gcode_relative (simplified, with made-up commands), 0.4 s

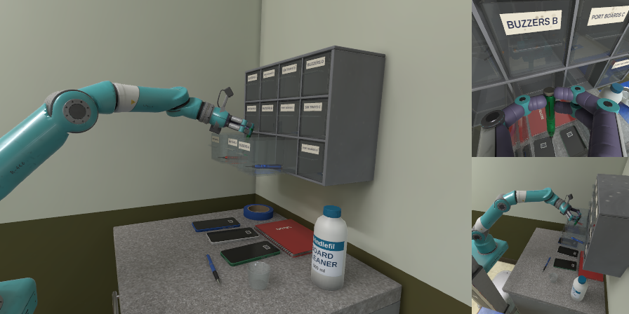R 206 -638 330, -24 -91 -34, -97 23 5, 6, tips 0 -11 108, 10 10 109, -10 10 109. Camera -521 -312 372, 92 -35 -15, -35 -94 2

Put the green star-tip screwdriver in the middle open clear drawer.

G91 G1 X-0.1 Y-0.6 Z-6.0 A0.0 B0.0 C0.0 S0.0
M100 (index) 0.0 1.0 0.5
